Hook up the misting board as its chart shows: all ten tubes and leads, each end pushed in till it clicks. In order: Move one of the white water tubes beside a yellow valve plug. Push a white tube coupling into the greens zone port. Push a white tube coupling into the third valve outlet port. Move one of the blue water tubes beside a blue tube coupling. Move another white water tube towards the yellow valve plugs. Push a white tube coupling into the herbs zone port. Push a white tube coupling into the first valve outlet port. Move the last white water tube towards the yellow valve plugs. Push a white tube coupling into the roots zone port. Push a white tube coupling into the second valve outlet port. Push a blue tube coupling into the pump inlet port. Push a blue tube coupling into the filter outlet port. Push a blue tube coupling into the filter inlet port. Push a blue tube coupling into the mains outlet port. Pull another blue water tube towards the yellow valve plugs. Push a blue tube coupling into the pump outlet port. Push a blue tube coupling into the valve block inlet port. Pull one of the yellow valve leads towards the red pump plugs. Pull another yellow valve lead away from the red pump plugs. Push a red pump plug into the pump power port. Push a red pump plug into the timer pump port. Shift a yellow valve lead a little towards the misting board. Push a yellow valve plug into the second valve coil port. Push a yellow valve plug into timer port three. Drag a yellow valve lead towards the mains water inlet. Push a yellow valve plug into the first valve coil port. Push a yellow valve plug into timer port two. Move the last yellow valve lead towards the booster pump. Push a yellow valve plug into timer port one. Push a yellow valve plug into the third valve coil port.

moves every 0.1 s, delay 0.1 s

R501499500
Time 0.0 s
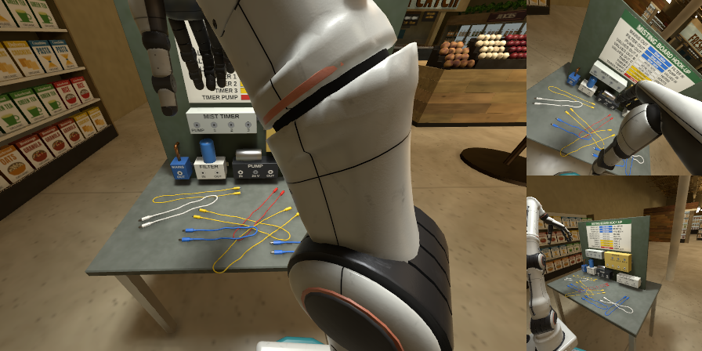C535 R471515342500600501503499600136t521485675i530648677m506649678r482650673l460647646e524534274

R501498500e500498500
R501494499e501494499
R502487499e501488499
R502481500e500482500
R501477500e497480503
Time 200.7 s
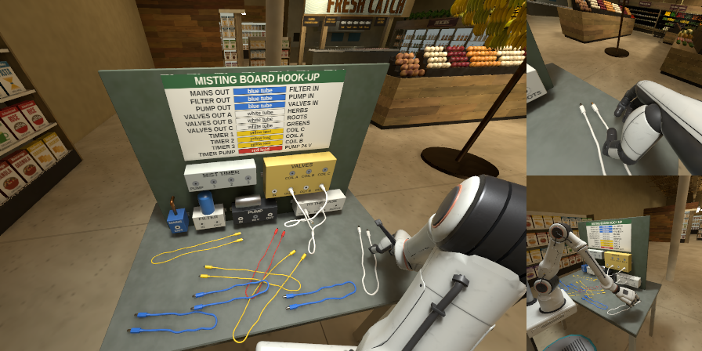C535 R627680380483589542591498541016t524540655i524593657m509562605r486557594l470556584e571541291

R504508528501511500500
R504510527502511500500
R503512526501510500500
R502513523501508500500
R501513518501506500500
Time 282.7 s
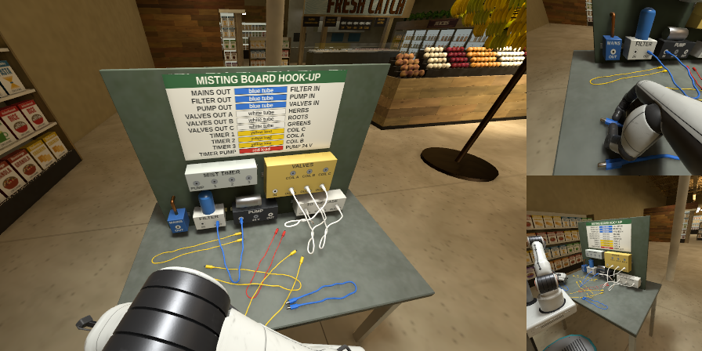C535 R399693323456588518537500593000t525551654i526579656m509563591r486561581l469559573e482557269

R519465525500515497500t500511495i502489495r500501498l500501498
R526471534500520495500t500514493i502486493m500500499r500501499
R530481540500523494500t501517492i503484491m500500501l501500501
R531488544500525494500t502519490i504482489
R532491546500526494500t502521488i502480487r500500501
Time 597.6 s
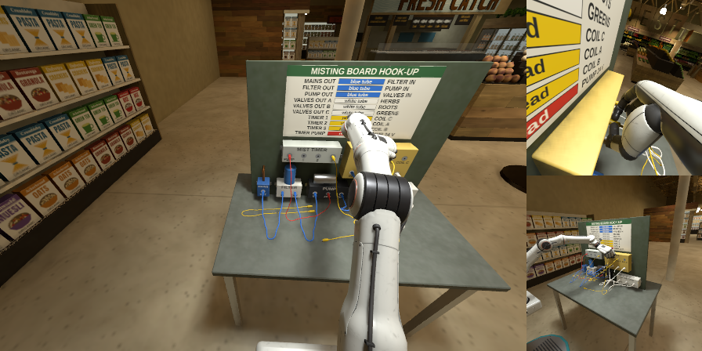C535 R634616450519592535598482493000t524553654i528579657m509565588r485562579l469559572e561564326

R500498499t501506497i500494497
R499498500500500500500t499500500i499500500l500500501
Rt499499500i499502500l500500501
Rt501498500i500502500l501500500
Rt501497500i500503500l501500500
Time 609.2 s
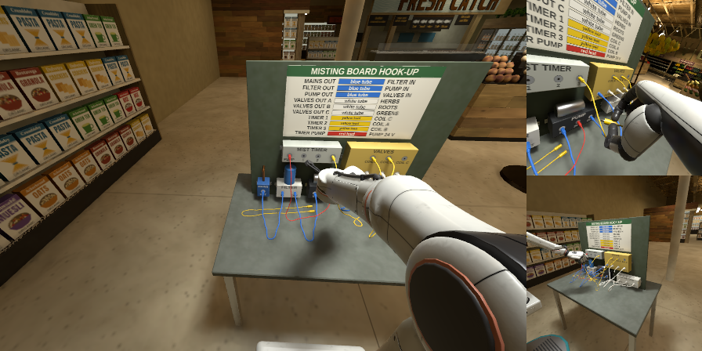C535 R578621409512588545586468540000t525551655i528576657m510564589r486561579l468559572e543532274

R484491545497520502500
R486492542498520504500
R489493538500518506500
R492494535501517508500
R495495530502513507500
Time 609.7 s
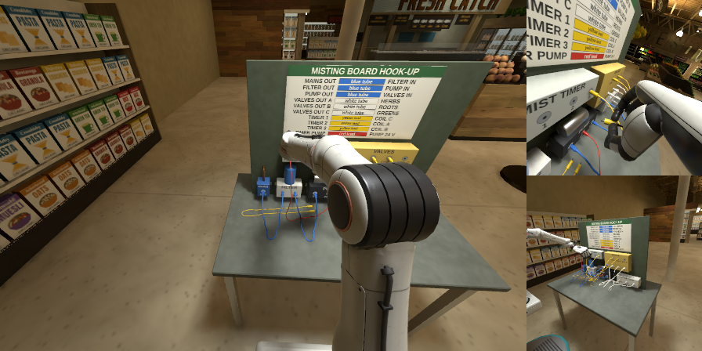C535 R570617431520592534597476507000t525551655i528576657m510564589r486561579l468559572e538544305

R498497524502508505500
R500498515502504503500
R501498505
hold
Rt503521488i503481488m500500499
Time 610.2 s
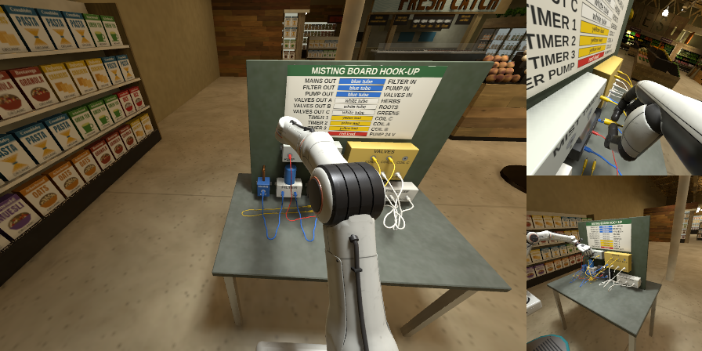C535 R569616440518593533598483495000t525551655i528576657m510564589r486561579l468559572e537550314

R501499499501499500500t502517491i502485491m500500498r500501498l500501499
Rt501513493i501489494m500501497
R501499499t501511495i502491496m500500499
Rm500500501
Rr500500501l501499501
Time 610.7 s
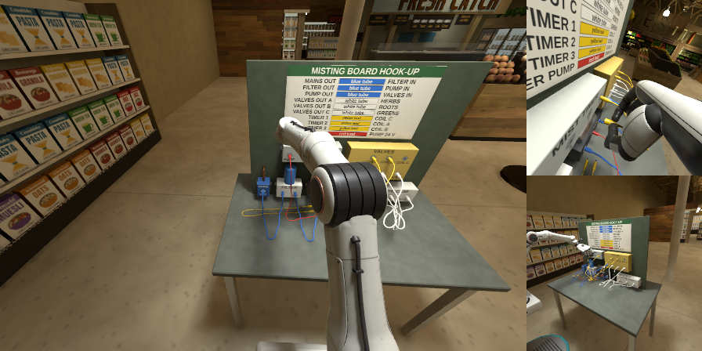C535 R569616440518592534598483496000t525551655i526577657m510565587r486562578l468560571e537550313

hold
hold
R501499503502500497500
R502499508504500495500
R502500510505500494500t501512494i501489494m500499501
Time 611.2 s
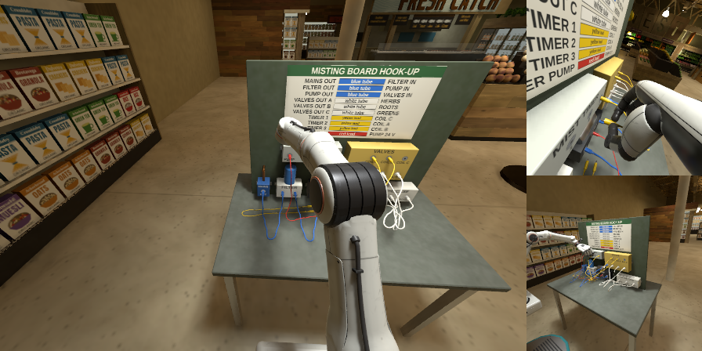C535 R569616442520591536598480496000t525551655i527577657m510565588r486561579l468560572e536551314

R502499510505500494500t501511494i501490494
R501499509t501512494i502489494
R501500509t501511495i502490495
R502499507
R501499505
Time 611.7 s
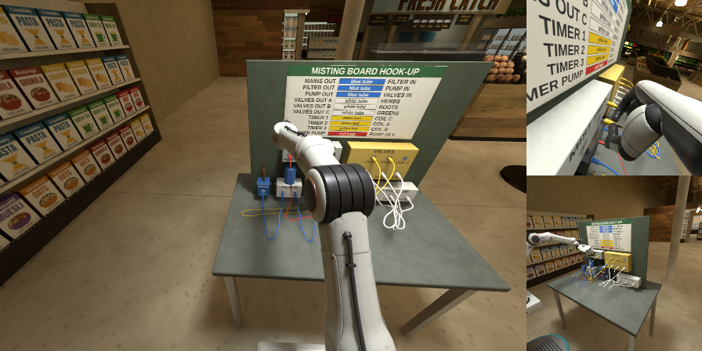C535 R570616448526588540596474495000t525551655i526577657m510564589r486561579l468560572e535554318

R501498503
R501498503t501512494i502489494
R501499503t502514492i503487492
Rt503516491i503485491
Rt503518490i503482489
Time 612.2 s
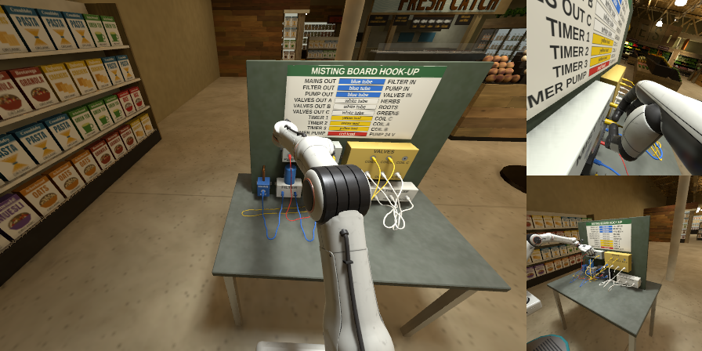C535 R570616449526588541597474495000t524551654i527577657m510564589r486561579l468560572e535555320

Rt504521489i504480488
Rt504523487i504478486
hold
hold
R500498502
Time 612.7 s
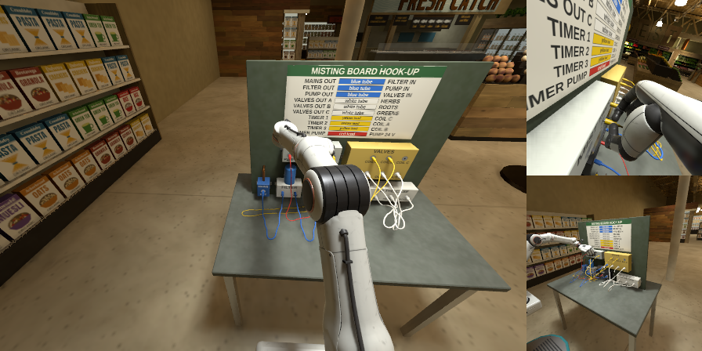C535 R570616450526588541597474495000t524551654i527577657m510564589r486561579l468560572e535555320

R500498504500502500500
R499498506
R499499507499502499500
R500499508500502499500
R500499506500502500500
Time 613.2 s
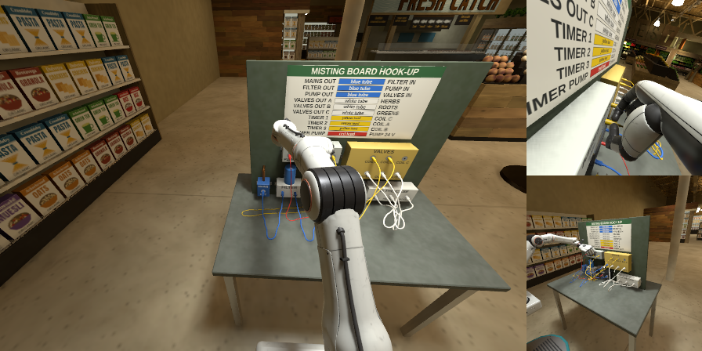C535 R570616451527588539596474491000t523551654i527577657m510564589r486561579l468560572e534559323

Rt505522488i504478484
hold
R501499504
hold
hold
R501499502
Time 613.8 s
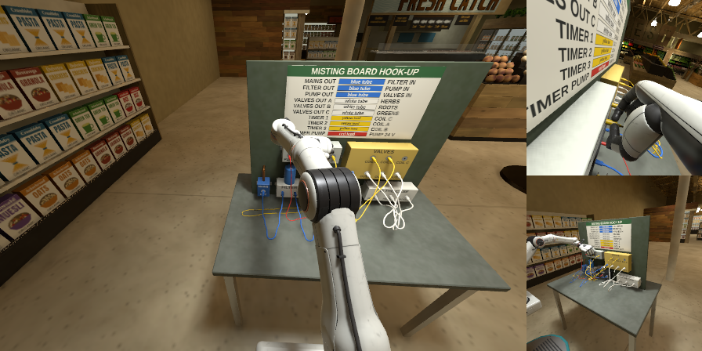C535 R570616452528588539596474490000t522552654i527577657m510564589r486561579l468560572e534560324

R501499500t504517492i503483489
R501499499t501506498i501494497
Rt500499500i499500500
Ri499502500
Rt500498500i500502500
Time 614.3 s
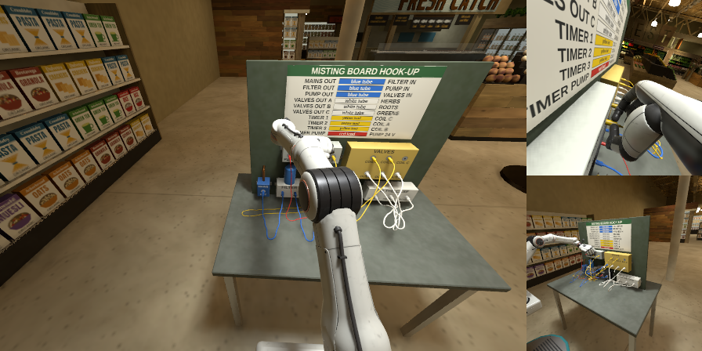C535 R570616451528588539596474490000t522550654i526578657m510564589r486561579l468560572e534559323

Rt500497500i500503500
Rt500494500i499507500m500499503r500499502l500499502
Rt501492500i498511499m500499508l502496504
Rt502496500i499508499m499498510r500497508l501498505
Rt502500500m499499510r500498505l500500506
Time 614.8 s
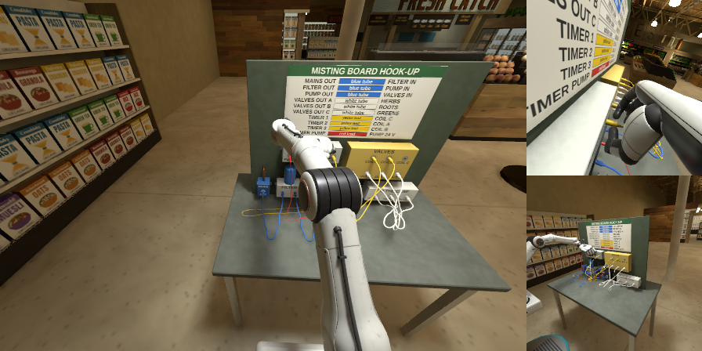C535 R570616451528588539596474490012t523542654i525589657m509562597r486559583l469556576e534559323

Rm500500507r500496506l501499507
Rm500500503r500497505l501499506
Ri500499500m500500503l501499504
Rr500500503
Rr500501502
Rl500500501
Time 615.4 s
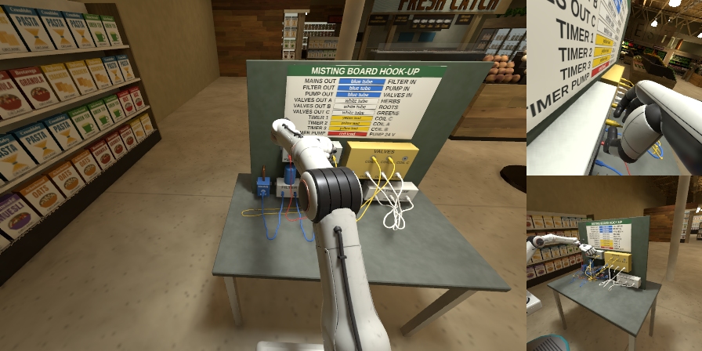C535 R570616451528588539596474490010t524544654i525589657m509561605r486556592l470556584e534559323

Rr500501502
R500499498
R500498493
R499496487
R498493480
R496492473
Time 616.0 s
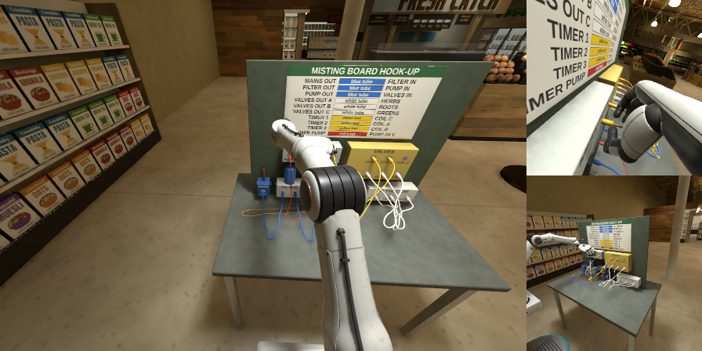C535 R569615446528588539596474490010t524544654i525589657m509561605r486557594l469556585e535555319

R489493465
R480497460
R470505463
R464513470
R460520478
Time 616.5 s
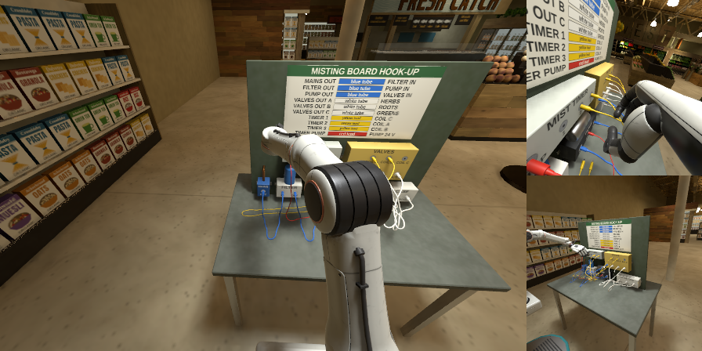C535 R557616428528587540596474491010t524544654i525589657m509561605r486557594l469556585e532544305

R459523483
R462522488
R468520492500500500500
R479514495
R488508496
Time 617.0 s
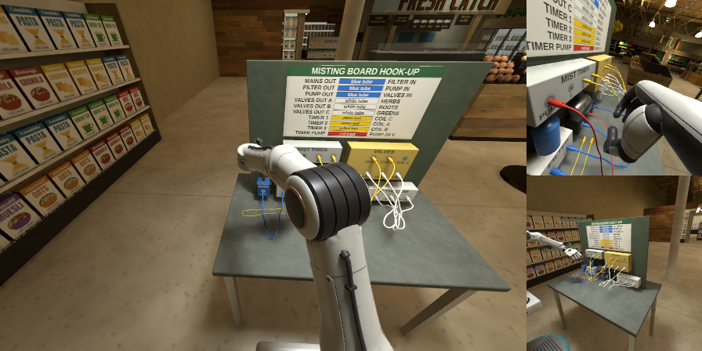C535 R539627422529587540596473490010t524544654i525589657m509561605r486557594l469556585e525547306

R495503498
hold
hold
hold
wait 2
R502498499
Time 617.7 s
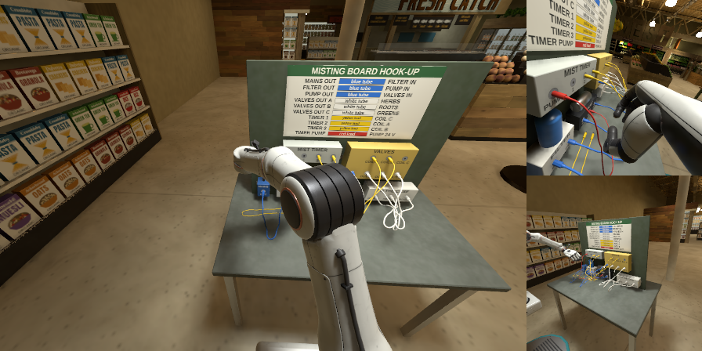C535 R537628422528587540596474490010t524544654i525589657m509561605r486557594l469556585e524547306

hold
hold
hold
B500504500
B501515500
B501530500
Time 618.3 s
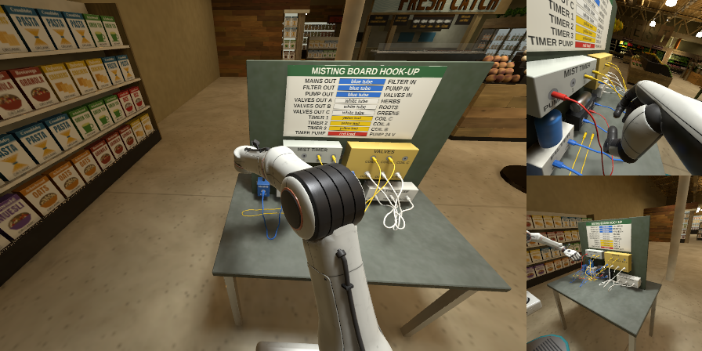C535 R537628422528588540596474491010t524544654i525589657m509561605r486557594l469556585e522547306

R498499499500500500500 B501543500
B502552500
B502556500
B502554500
B502547500
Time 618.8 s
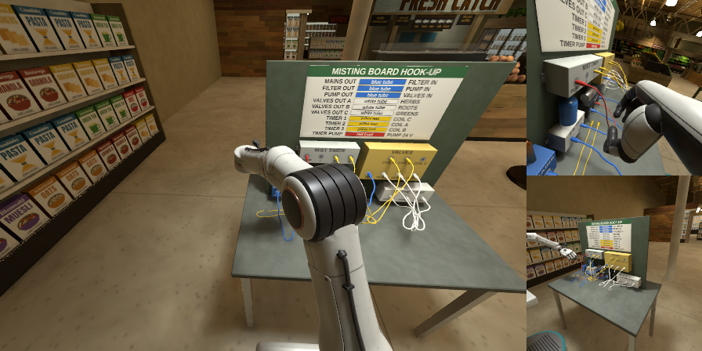C535 R537628422527588540596474491010t524544654i525589657m509561605r486557594l469556585e522547306

B501536501
B500522501
hold
R502499499
hold
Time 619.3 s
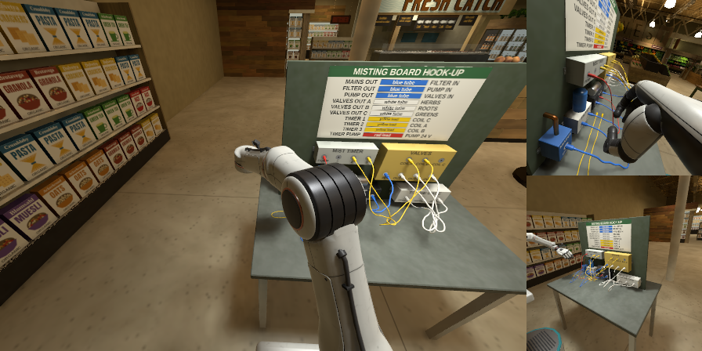C535 R538628422528587540596474490010t524544654i525589657m509561605r486557594l469556585e525547306

hold
hold
hold
hold
R496507500499499501500
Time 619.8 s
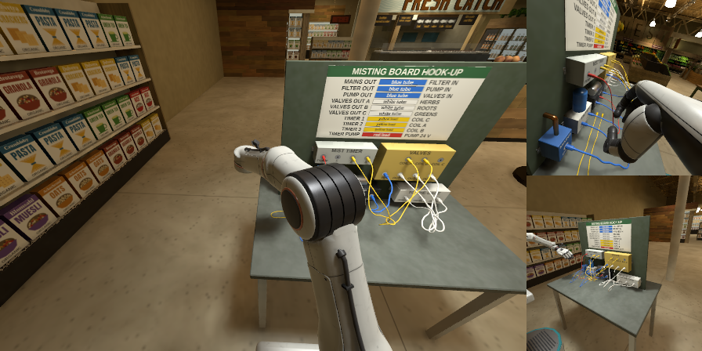C535 R537628422528588540596474491010t524544654i525589657m509561605r486557594l469556585e525547306

R490516501497498503500
R483528503495497505500
R477536504494496506500
R475542504493496507500
R475542504493495507500
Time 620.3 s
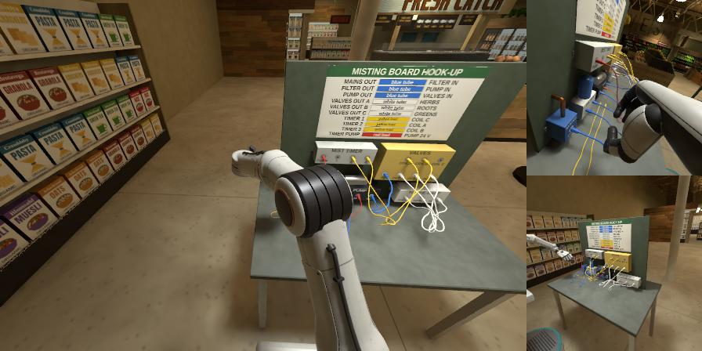C535 R528642424520592533598480497010t524544654i525589657m509561605r486557594l469556585e520553312

R476542503493495507500
R476542504493495507500
R477543504493495508500
R478543504494496508500
R481540503495496507500
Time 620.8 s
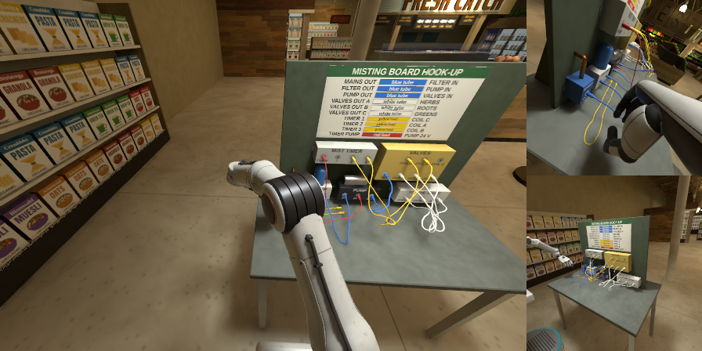C535 R514666426506598521599492507010t524544654i525589657m509561605r486557594l469556585e515564322

R485535502495496506500
R491527501497497504500
R496519501499498503500
R498509500500499502500
hold
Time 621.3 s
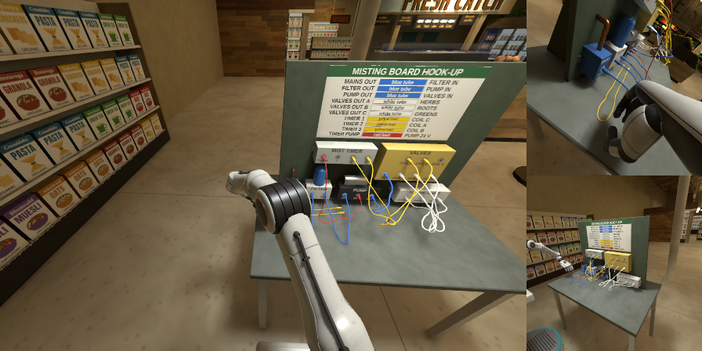C535 R507683427499599514599500511010t524544654i525589657m509561605r486557594l469556585e513571326

hold
hold
R507507507
R512515514
R515519517
